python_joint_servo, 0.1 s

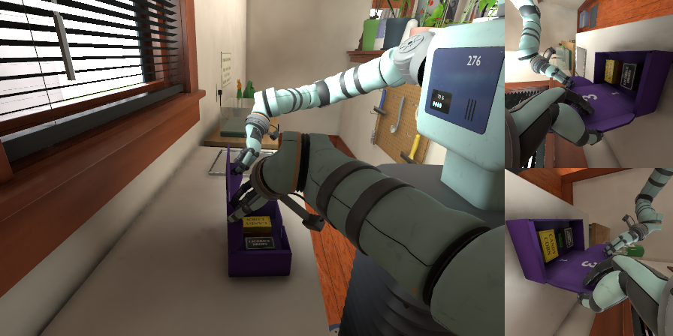R joints 51 52 -52 105 89 -47 -55, 516 -82 151, 61 17 -77, -27 96 0, 17, tips 13 28 101, 17 53 103, 4 64 104. L joints 46 59 -51 118 65 -47 -25, 490 118 152, 64 -2 -77, 3 100 0, 31, tips 12 -20 103, 17 -59 104, 4 -68 105. Torso joints 258. Base. Camera 433 537 424, 6 -92 -40, -100 -8 2
right.servo_j([0.895, 0.903, -0.900, 1.834, 1.561, -0.820, -0.964])
right.gripper.move(0.017)
right.move_thumb(0.013, 0.028, 0.101)
right.move_index(0.017, 0.053, 0.103)
right.move_middle(0.004, 0.064, 0.104)
left.servo_j([0.804, 1.024, -0.896, 2.057, 1.137, -0.816, -0.429])
left.gripper.move(0.031)
left.move_thumb(0.012, -0.020, 0.103)
left.move_index(0.017, -0.059, 0.104)
left.move_middle(0.004, -0.068, 0.105)
torso.move(0.258)
base.move(0.000, 0.000, 0.000)

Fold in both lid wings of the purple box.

right.servo_j([0.887, 0.898, -0.905, 1.888, 1.380, -0.836, -0.716])
right.gripper.move(0.011)
right.move_thumb(0.014, 0.031, 0.100)
right.move_index(0.017, 0.055, 0.103)
right.move_middle(0.004, 0.062, 0.104)
left.servo_j([0.766, 0.980, -0.859, 2.096, 1.012, -0.925, -0.225])
left.gripper.move(0.000)
left.move_thumb(0.015, -0.043, 0.096)
left.move_index(0.018, -0.045, 0.101)
left.move_middle(0.003, -0.056, 0.103)
